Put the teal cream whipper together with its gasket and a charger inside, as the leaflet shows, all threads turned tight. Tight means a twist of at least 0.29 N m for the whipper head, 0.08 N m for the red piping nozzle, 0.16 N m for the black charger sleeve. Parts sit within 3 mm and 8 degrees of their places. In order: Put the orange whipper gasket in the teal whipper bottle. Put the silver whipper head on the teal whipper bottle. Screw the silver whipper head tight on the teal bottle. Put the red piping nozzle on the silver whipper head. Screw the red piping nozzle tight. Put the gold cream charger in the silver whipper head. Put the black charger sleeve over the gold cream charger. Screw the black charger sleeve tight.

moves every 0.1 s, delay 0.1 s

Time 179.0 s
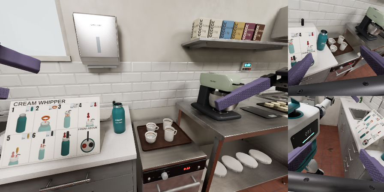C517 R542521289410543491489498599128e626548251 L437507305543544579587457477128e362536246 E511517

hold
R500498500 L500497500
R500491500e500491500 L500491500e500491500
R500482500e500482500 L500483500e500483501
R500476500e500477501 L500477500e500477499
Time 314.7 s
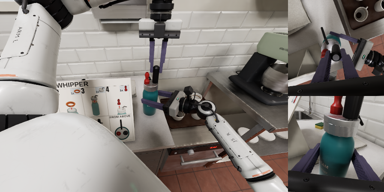C541 R502587354418521554555500584078e575580245 L511552352500600500597500476026e439500337 E543541

L500500501500558500500e501506504
L499500501500558500500
L499500500501558500500
L499500500501558500500e501506503
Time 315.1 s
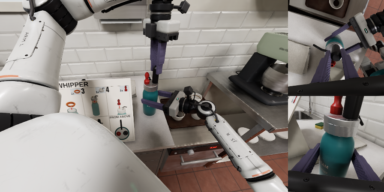C541 R501587354418521554555500584078e575580245 L511552352500600499543499410026e439503339 E543541

L500500501501558501500
L500500501501558501500
L500500501501558500500e502505503
L500500501501558500500
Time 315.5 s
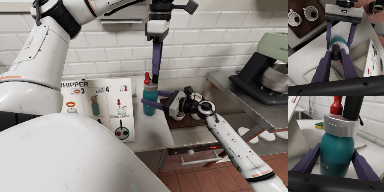C541 R501587354418521554555500584078e575580245 L511552351500600499458499409026e440507341 E543541

L500500501501558500500
L500500501501558500500e501505502
L500500501501558500500e499498499
L500500501501558500500e499498499
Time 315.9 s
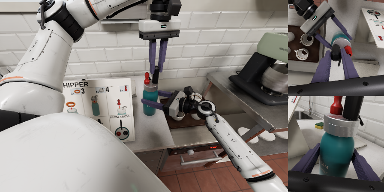C541 R502587354418521554555500584078e575580245 L511552351500600499403500474026e441509342 E543541

L500500501501558500500
L500500501501558500500e500501500
L500500501501558500500e498496498
L500500501501558500500
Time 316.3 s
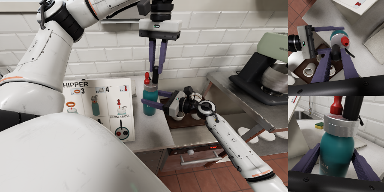C541 R502587354418521554555500584078e575580245 L511552351500600499418500557026e441509342 E543541

L500500501501555500510
L500500501501537500500e500502501
L500500501501517500500
hold
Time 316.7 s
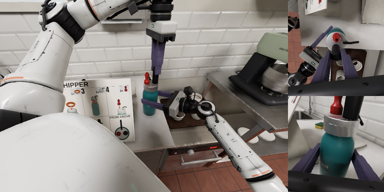C541 R502588354418521554555500584078e575580245 L511552352500600500471500596035e441510342 E543541

hold
L500500500500500500500
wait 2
L500500500500475500500
L500500500500451500500
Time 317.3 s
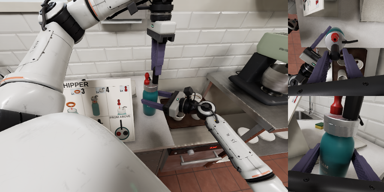C541 R502588353418521554555500584078e575581245 L511552352500600500473500596036e441510342 E543541

L500500499500443500500e498493496
L500500500500442500500
L500500500500442500500
L500500500500442499500e498492497
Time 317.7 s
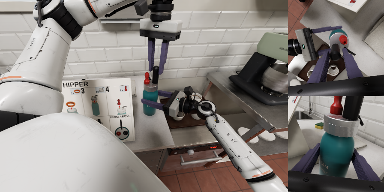C541 R502587354418521554555500584078e575580245 L511552352500600500412500548036e440507341 E543541

L500500500500442499500
L500500500500442500500
L500501500499442500500e499493496
L501500500500442499500
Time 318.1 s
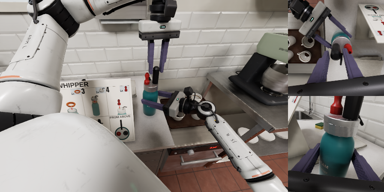C541 R502588354418521554555500584078e575581245 L511552352500600500407500463036e440505340 E543541

L500499500500442499500
L500500500500442500500e499491495
L500500500500441500500
L500500500500441500500
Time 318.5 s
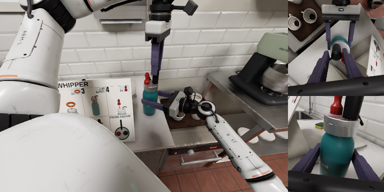C541 R502587354418521554555500584078e575580245 L511552352500600500469500405036e439501338 E543541

L500500500500442499500e499491494
L500500500500442499500
L500500499500442500500
L500500500500442500500e501489493
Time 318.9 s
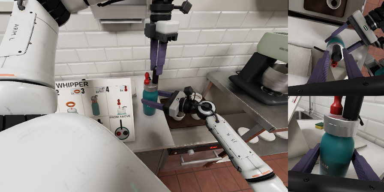C541 R502587353418521554555500584078e575580245 L511552352500600500554500416036e439497336 E543541

L500500501500442500500
L500500500500442500500
L500500500500442500500e500498499
L500500500500442500500
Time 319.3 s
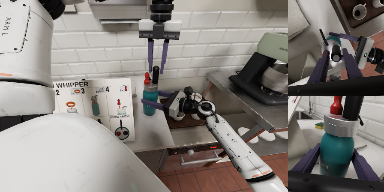C541 R502587354418521554555500584078e575580245 L511552352500600500599500489036e439493333 E543541

L500500500500442500500e499500500
L500500500500442500500
L500500500500442500500e499501500
L500500500500446500481
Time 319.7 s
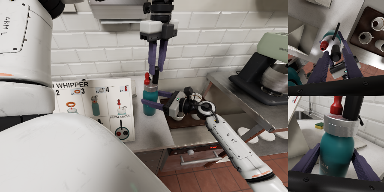C541 R502587354418521554555500584078e575581245 L511552352500600500572500569036e439493333 E543541

L500501500500464500500
L500499500500484500500
L500500500
hold
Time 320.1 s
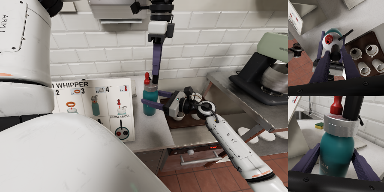C541 R502587354418521554555500584078e575580245 L511552351500600500525500597026e439492332 E543541

hold
hold
hold
hold
L500500500500524500500
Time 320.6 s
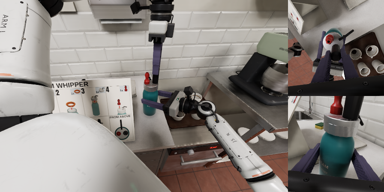C541 R502587354418521554555500584078e575580245 L511552352500600500525500597026e439492332 E543541

L500500501500549500500
L500500501500558500500
L500500501500558500500e499509506
L500500500500558500500
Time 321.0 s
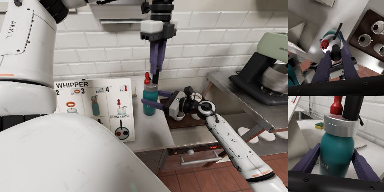C541 R502587354418521554555501584078e575580245 L511552352500600500581500559026e439496335 E543541

L500500500501558500500
L499500500501558500500
L499500501500558500500e500507504
L500500501500558500500
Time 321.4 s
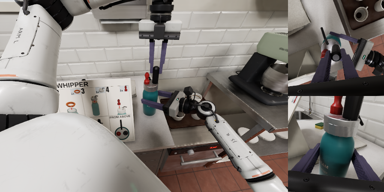C541 R502587354418521554555500584078e575580245 L511552352500600500597500475026e439500337 E543541

L500500501500555500510
L500500501500537500500
L500500501501517500500
L500500500
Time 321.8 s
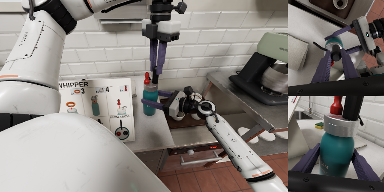C541 R502587354418521554555500584078e575580245 L511552352500600500561499421034e439503339 E543541

L500500499500501501500
hold
L500500500500500500500
hold
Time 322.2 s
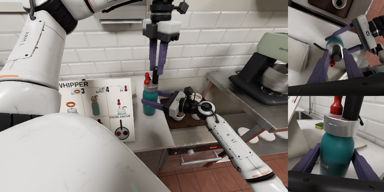C541 R502587353418521554555500584078e575581245 L511552352500600500559500419036e440503339 E543541

hold
L500500500500486500500
L500500500500473500500e499494497
L500500500500468500500
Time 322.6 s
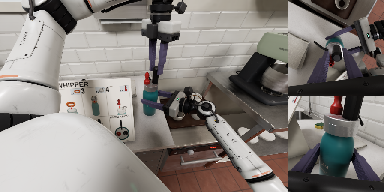C541 R502587353418521554555500584078e575581245 L511552352500600500570500429036e439503339 E543541

L500500500500470500481
L500501500500480500500
L500500500500490500500
hold
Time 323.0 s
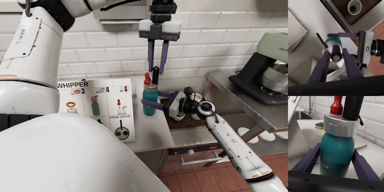C541 R502588354418521554555500584078e575581245 L511552352500600500591500458036e439501338 E543541

hold
hold
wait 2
L500500500500513500500
L500500500500526500500
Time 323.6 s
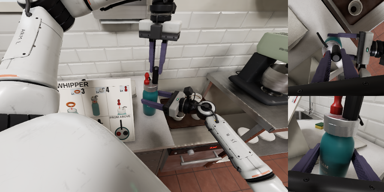C541 R501588354418521554555500584078e575581245 L511552352500600500591500458026e439501338 E543541

L500500500500531500500e500502501
L499500500500530500500
L499500500500521500500
L500500501500512500500
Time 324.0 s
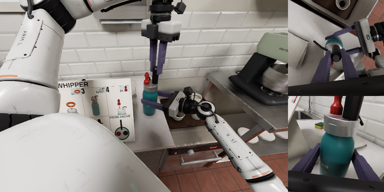C541 R501587354419521554555500583078e575581245 L511552352500600500565500424026e439502339 E543541

hold
L500500500
hold
hold
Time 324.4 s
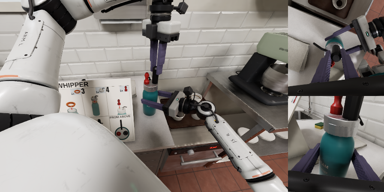C541 R501587354419521554555500583078e575580245 L511552352500600500560500420026e439503339 E543541

L500500500500508500500
L500500500500514500500
L500500500500511500500
hold
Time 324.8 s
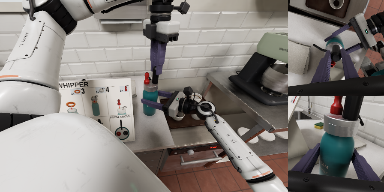C541 R502587354419521555556500583078e575581244 L512552352500600500551500414026e439503339 E543541

hold
R500500499500499500513 L499500501500501501510
hold
hold
hold
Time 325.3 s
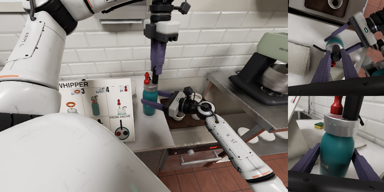C541 R502588354419521554556500583090e575581244 L511552352500600500550500413026e439504339 E543541

L500500500
hold
hold
hold
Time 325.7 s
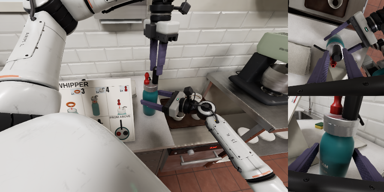C541 R502588353418521554555500583091e575581244 L511552352500600500549500413036e439504339 E543541

R510498493 L500488500
R522497486 L499476498501500499514
R532495479 L493470489506500495500
R536493475500500500509 L485471479512500491536
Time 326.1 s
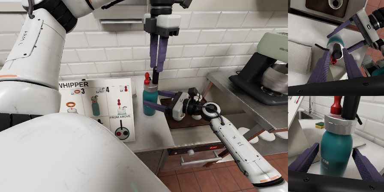C541 R506587351419521554555500583091e579581241 L511547351500600500549500413036e440502338 E543541

R538490474 L476477470517500488500e453499485
R536487475500499500519 L474484465519500486540
R528486480 L479490471515500488523
R518488488 L486494481510500493500
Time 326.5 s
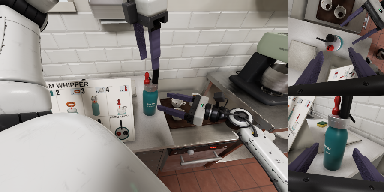C541 R523583340419521554556500583103e591581230 L502537340518595524550512414076e422502333 E543541

R509494495 L493498492504500497500
L498500498
hold
hold
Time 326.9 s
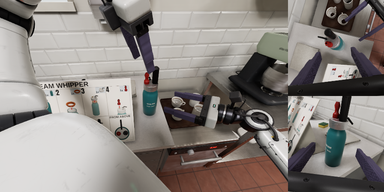C541 R528579336418521554555500583110e594580227 L498535334525591533551517416080e415504331 E543541

R500500500
hold
hold
hold
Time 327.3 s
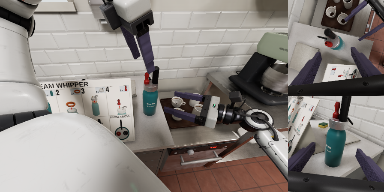C541 R528579336418521554555500584110e594580227 L499535334524591533551516416080e416504331 E543541

hold
hold
hold
hold
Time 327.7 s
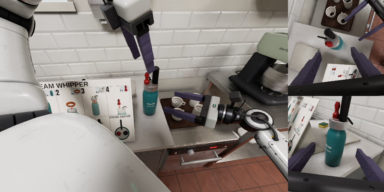C541 R528579336418521554555500584110e594580227 L499535335524591532551516416080e416504331 E543541

hold
hold
hold
hold
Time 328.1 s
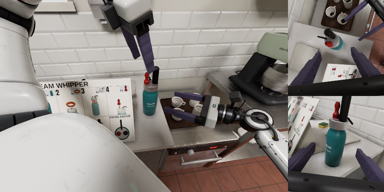C541 R528579336418521554555500584110e594580227 L499535335524591532551516416080e416504331 E543541

done
